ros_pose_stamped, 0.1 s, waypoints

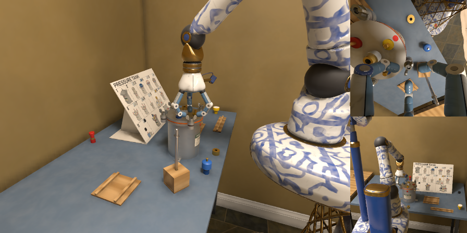R 436 23 194, -1 0 -100, -35 93 1, 41, tips 0 -29 132, 25 14 132, -25 14 132. Base. Camera 276 649 453, 30 -87 -38, -94 -33 0
pose: {position: {x: 0.4358, y: 0.0228, z: 0.1939}, orientation: {x: 0.180, y: -0.984, z: -0.003, w: 0.003}}
gripper: {position: 0.0413}
thumb: {thumb_x: 0.0000, thumb_y: -0.0287, thumb_z: 0.1322}
index: {index_x: 0.0247, index_y: 0.0145, index_z: 0.1321}
middle: {middle_x: -0.0246, middle_y: 0.0144, middle_z: 0.1324}
base: {forward: 0.0000, left: 0.0000, turn_left: 0.000}

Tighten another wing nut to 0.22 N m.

pose: {position: {x: 0.4343, y: 0.0229, z: 0.1765}, orientation: {x: 0.190, y: -0.982, z: -0.003, w: 0.002}}
gripper: {position: 0.0416}
index: {index_x: 0.0247, index_y: 0.0145, index_z: 0.1320}
middle: {middle_x: -0.0249, middle_y: 0.0145, middle_z: 0.1325}
base: {forward: 0.0004, left: 0.0002, turn_left: 0.000}
